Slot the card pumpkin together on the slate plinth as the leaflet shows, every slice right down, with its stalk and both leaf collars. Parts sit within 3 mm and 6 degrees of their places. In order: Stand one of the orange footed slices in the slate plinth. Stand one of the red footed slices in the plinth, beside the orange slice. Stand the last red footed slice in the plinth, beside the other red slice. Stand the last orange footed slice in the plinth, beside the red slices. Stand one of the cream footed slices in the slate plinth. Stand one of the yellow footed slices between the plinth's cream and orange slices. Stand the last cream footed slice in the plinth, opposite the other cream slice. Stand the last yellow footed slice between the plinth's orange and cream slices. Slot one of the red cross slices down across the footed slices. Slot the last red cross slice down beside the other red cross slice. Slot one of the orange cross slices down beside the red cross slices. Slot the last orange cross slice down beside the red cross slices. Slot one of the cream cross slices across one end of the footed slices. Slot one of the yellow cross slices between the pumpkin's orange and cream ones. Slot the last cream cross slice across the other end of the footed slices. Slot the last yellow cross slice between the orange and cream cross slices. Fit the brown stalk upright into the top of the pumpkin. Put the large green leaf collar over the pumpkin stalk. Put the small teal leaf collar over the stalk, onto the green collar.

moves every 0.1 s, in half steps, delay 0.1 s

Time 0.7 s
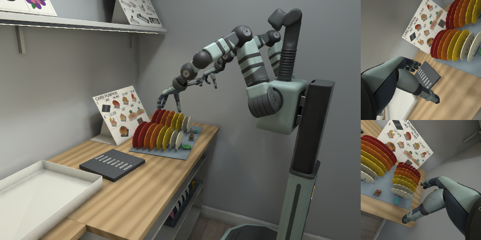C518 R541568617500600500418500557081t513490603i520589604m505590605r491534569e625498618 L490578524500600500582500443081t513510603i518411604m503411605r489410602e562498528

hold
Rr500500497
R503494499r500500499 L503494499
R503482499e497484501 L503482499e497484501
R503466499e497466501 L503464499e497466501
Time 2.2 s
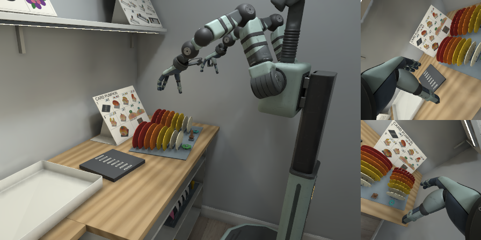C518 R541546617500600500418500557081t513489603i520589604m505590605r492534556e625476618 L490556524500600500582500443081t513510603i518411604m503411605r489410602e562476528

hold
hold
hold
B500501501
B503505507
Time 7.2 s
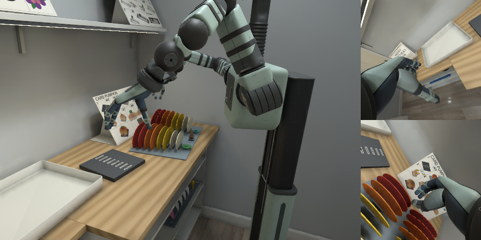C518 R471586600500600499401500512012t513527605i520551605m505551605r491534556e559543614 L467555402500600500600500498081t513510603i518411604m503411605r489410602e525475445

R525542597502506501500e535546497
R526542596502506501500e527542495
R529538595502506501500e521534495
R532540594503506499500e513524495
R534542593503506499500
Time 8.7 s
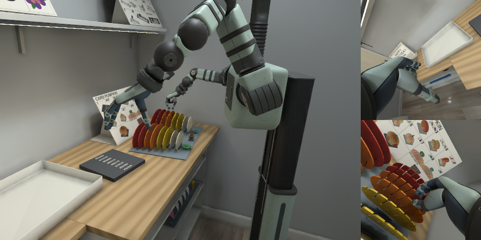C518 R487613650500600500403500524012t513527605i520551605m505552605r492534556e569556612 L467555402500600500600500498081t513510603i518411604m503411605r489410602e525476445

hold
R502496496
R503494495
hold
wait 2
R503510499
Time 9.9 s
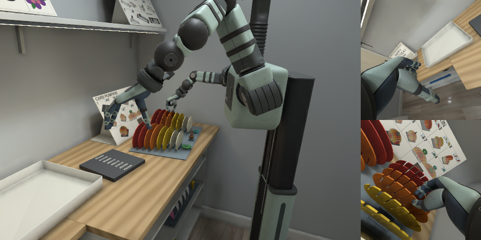C518 R488618649501600499403501524011t513527605i520551605m505551605r492534556e568557612 L467555402500600500600500498081t513510603i518411604m503411605r489410602e525476445

R504512497t500501500m500499500r500500499
Rt500502500i500499500m500499500
Rt500497501m500501500r500500501
Rt500499500i500499500m500499500
Rt500503500i500496500m500496500
Rt500504500
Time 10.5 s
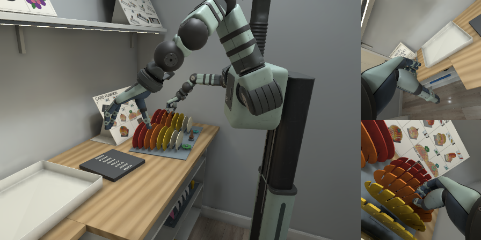C518 R488622650501600499403501525006t513530604i520549605m505548605r492534555e568558612 L467555402500600500600500498081t513510603i518411604m503411605r489410602e525476445

Ri500496500m500495500
Rt500499500i500496500m500501500
Ri500495500m500501500
Rt500506498i499499499m500497499
Rt501514496i499497498m500494498r500500498
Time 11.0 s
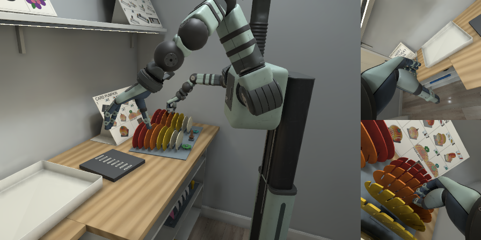C518 R488622650501600499403501525002t513531605i520544606m505546605r492534555e568558612 L467555402500600500600500498081t513510603i518411604m503411605r489410602e525476445

Rt502519493i498495497m499492496
Rt502516494r500500497
Ri498492497m499492496
Rr500500498
Rr500500498
R502494496
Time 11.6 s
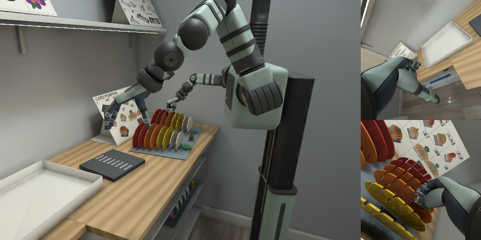C518 R488622650501600499403501525000t513534604i519545605m505545605r492534552e568558612 L467555402500600500600499498081t513510603i518411604m503411605r489410602e525476445

R502474496i499493497r500500498
R502448496
R501418498r500500498
R504398497
R504388497
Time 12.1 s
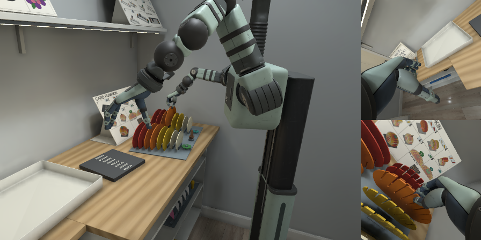C518 R488606650500600499403500525000t513534604i520545605m505545605r492534549e569555613 L467555402500600500600500498081t513510603i518411604m503411605r489410602e525476445

R504388497r500501499
R502404496
R501426498
R501458498
Rr500501499
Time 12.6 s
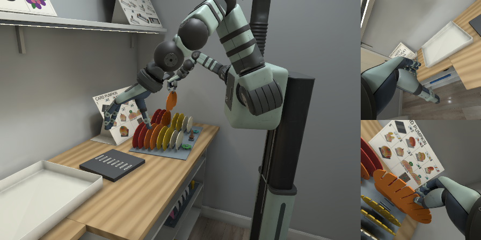C518 R488585649500600499403500525000t513534604i520545605m505545605r492535548e565547614 L467555402501600500600499498081t513510603i518411604m503411605r489410602e525476445

R504496497
hold
R501498494
R492498471500502500500
R481498444
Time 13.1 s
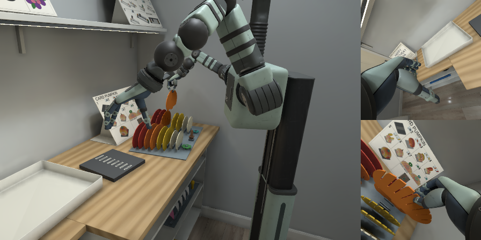C518 R487585647501600499403501525000t513534604i520545605m505545605r492536547e565548614 L467555403500600500600500498081t513510603i518411604m503411605r489410602e525476445

R471498419502504501500
R466496403501506503500
R463496395501506503500
R464498393502504501500
R464500393502504501500
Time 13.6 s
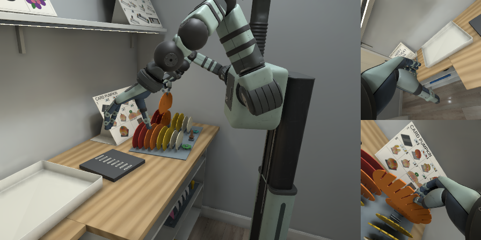C518 R479585626500600501404500529000t513534604i520545605m505545605r492536547e566549614 L467555402500600500600499498081t513510603i518411604m503411605r489410602e525476445

R462498392499506502500
R462496392499506502500
R462498392502506501500
R463498390502506501500
R463498390
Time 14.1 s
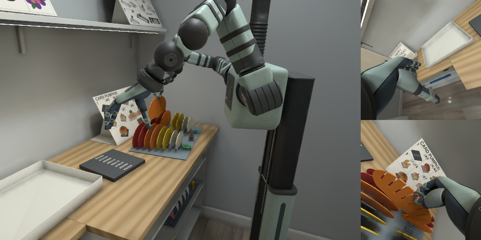C518 R469585598499600503406498534000t513534604i520545605m505545605r492536547e554536614 L467555402500600500600500498081t513510603i518411604m503411605r489410602e525476445

R462496392499504502500
R462498392501506503500e396434448
R462498392501506503500e392440433
R462498392499506502500e399434416
R464496393502506501500e404436401
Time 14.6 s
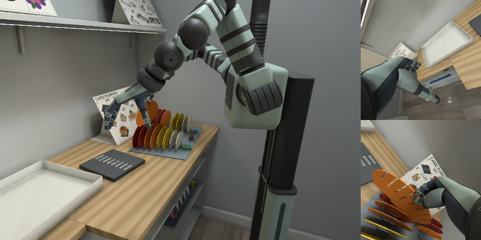C518 R457585567498600504408497539000t513534604i520545605m505545605r492536547e524512597 L467556402501600499600499498081t513510603i518411604m503411605r489410602e525476445

R464496393502506501500e412440385
R464498393502506501500
R463496395502506501500e433468378
R464498393502504501500e443478376
R463498395501504503500
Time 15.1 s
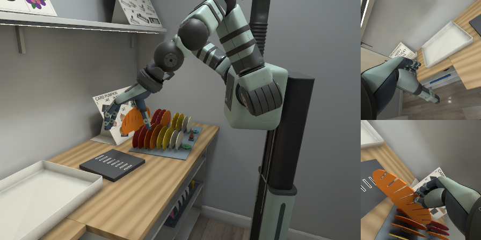C518 R448585542498600506410496544000t513534604i520545605m505545605r492536547e507502573 L467556402500600500600500498081t513510603i518411604m503411605r489410602e525476445

R463500395501506503500
R464502397502506501500e472506377
R467514405502504501500e478516382
R472530421502504501500
R484558456
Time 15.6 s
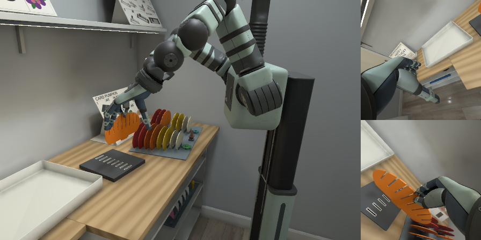C518 R437588513498600508413494548000t513534604i520545605m505545605r492536547e497505536 L467556402500600500600500498081t513510603i518411604m503411605r489410602e525476445

R494580490
R498590508
R499586511
R501570507499500502500
R503550504
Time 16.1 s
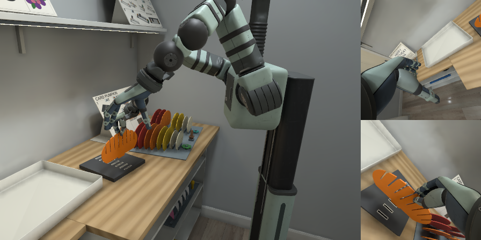C518 R435610513498600508413494548000t513534604i520545605m505545605r492536547e492519532 L467556402501600500600499498081t513510603i518411604m503411605r489410602e525476445

R504526502
hold
hold
R503498504
hold
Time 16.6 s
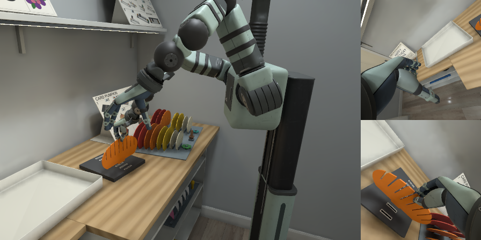C518 R436613513497600508413494548000t513534604i520545605m505545605r492536547e491521531 L467556402500600500600500498081t513510603i518411604m503411605r489410602e525476445

Rt501514495i498492497
hold
hold
R503498504
hold
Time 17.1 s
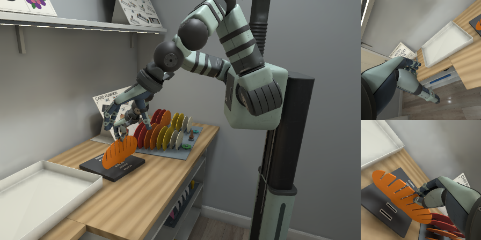C518 R436613513497600508413494548000t512534604i520545605m505545605r492536547e491521532 L467556402500600500600499498081t513510603i518411604m503411605r489410602e525476445

R503498504
hold
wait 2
R496508507501500503500
R489516513503502504500
R489518513
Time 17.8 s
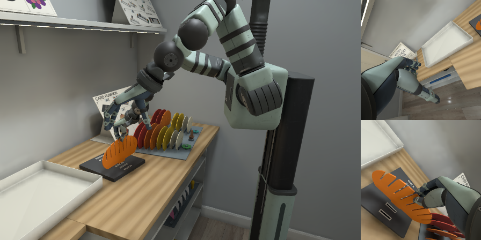C518 R435614514497600508413493548000t512534604i520545605m505545605r492536547e491522532 L467556402500600500600500498081t513510603i518411604m503411605r489410602e525476445

R494512508501502503500
hold
R501500503
hold
hold
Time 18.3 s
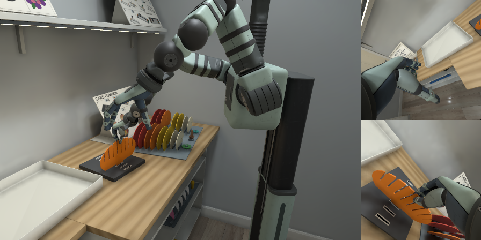C518 R433617515495599510413491549000t512534604i520545605m505545605r492536547e490524531 L467556402500600500600499498081t513510603i518411604m503411605r489410602e525476445

hold
R503500499
hold
R504500500
R504500502
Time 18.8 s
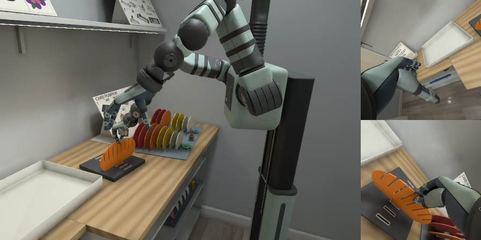C518 R433617515495599510414491549000t512534604i520545605m505545605r492536547e490525531 L467556402501600500600499498081t513510603i518411604m503411605r489410602e525476445

R504502502
R502504501
hold
hold
R501498503
R501496503
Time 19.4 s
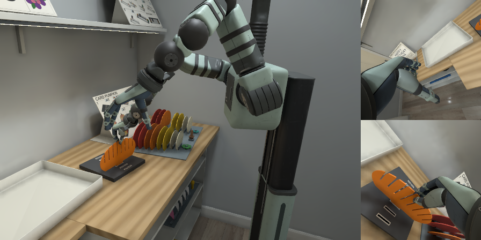C518 R433618515495599510414491549000t512534604i520545605m505545605r492536547e490525530 L467556402500600500600500498081t513510603i518411604m503411605r489410602e525476445

hold
hold
hold
R504498502
R504502502
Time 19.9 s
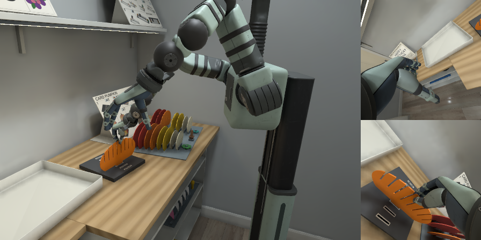C518 R433617515495599510413491549000t512534604i520545605m505545605r492536547e490525531 L467556402501600500600499498081t513510603i518411604m503411605r489410602e525476445

R502504501t502514494i498492496m500491495
hold
hold
Rm499492496
R504498502
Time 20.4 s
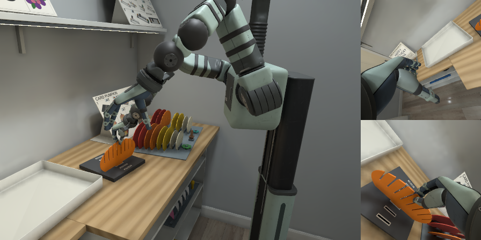C518 R433618515495599510413491549000t513534604i520544605m506544605r492536547e490525530 L467556402500600500600499498081t513510603i518411604m503411605r489410602e525476445

R503500504
R505504507496500503500
R506510510494498504500
R506510510494500504500
R506506505495500502500
R505502503
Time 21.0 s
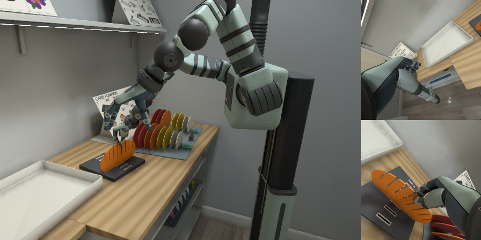C518 R434620516493600506414491549000t513534604i520544605m507544605r492536547e490526534 L467556402500600500600499498081t513510603i518411604m503411605r489410602e525476445

hold
hold
Rt501507498i499496499m499496498
R503498504t500499500i500499500m500499500
Ri500501500m500501500
hold
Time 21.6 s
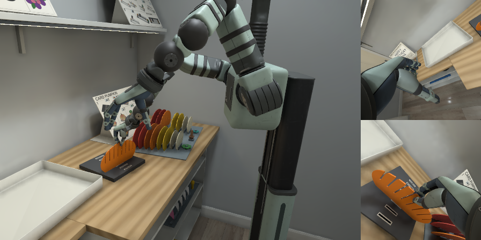C518 R434620517493600505413491549000t513532605i520545605m507545605r492536547e490525534 L467556402500600500600500498081t513510603i518411604m503411605r489410602e525476445

Rt500500499i500501500m500501500
Rt500499500i500502500m500502500
Rt500495500i500505500m500506500
Ri500505500r500499504
Rm499504500r500498505
